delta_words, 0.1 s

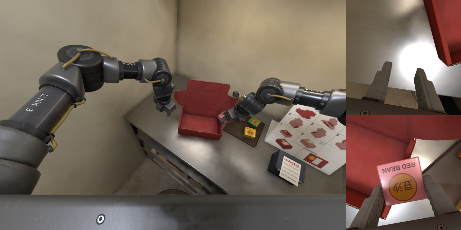R 300 616 417, -12 95 29, 92 0 39, 57. L -39 592 441, 2 99 13, 74 7 -67, 34. Base. Head 0 54. Camera 1593, 0 81 58, 100 0 0

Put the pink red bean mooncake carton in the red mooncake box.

R left 51 down 2 away 17 tipnear 1 cw 10 close 6 L right 0 B500500500 E501499
